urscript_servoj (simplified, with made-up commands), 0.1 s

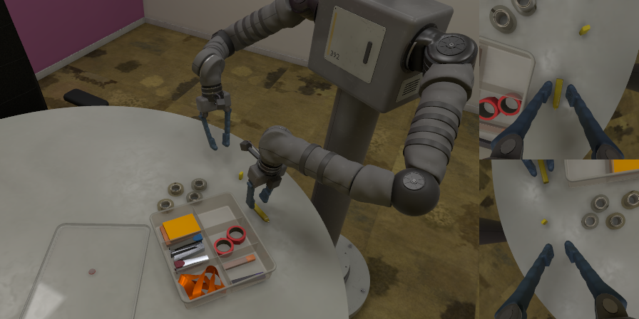R joints 29 48 -39 122 -150 111 -64, 413 -182 99, 3 31 -95, 99 -14 -2, 25. L joints 65 32 -90 109 -137 87 -41, 428 41 44, -1 -20 -98, -100 5 0, 31. Camera 1000 661 916, -47 -59 -65, -81 59 5
right: servoj([0.4981, 0.8294, -0.6835, 2.1379, -2.6109, 1.9451, -1.1233])
right: rq_move(203)
left: servoj([1.1308, 0.5551, -1.5786, 1.8968, -2.3860, 1.5109, -0.7091])
left: rq_move(191)

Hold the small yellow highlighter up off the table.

left: servoj([1.0897, 0.5404, -1.5947, 1.8558, -2.4121, 1.4667, -0.7050])
